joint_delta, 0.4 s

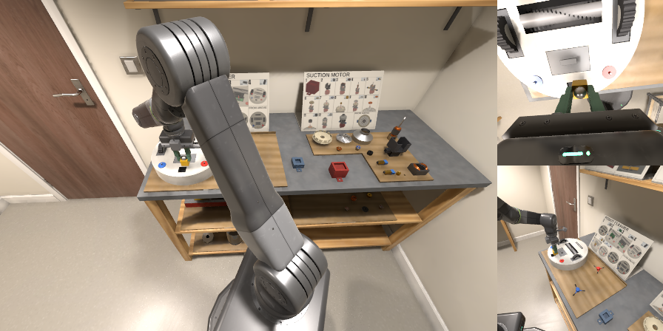R joints -68 42 77 0 61 45, 324 483 129, 0 0 -100, 39 -92 0, 29. Torso joints 491. Base. Camera -96 33 683, 63 26 -73, 38 -92 0

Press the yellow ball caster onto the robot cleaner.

R477511507500483498472 B500500500
